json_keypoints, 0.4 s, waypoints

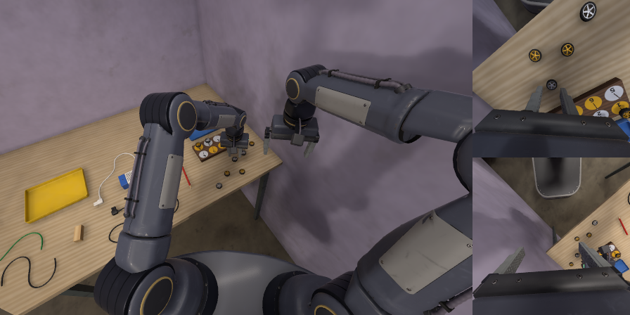R 434 -101 274, 0 0 -100, 0 100 0, 110. L 587 72 45, 5 0 -100, 0 100 0, 35. Camera 48 8 739, 60 6 -80, 11 -99 0
{"right": {"points": [434.6, -100.6, 394.0, 434.3, -165.6, 274.0, 434.4, -35.6, 274.0]}, "left": {"points": [580.7, 71.6, 164.7, 587.2, 99.0, 44.9, 587.2, 44.1, 44.9]}}

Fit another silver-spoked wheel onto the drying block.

{"right": {"points": [434.2, -100.6, 394.1, 434.0, -165.7, 274.1, 434.1, -35.7, 274.1]}, "left": {"points": [581.9, 72.8, 135.1, 588.4, 100.1, 15.2, 588.4, 45.3, 15.3]}}
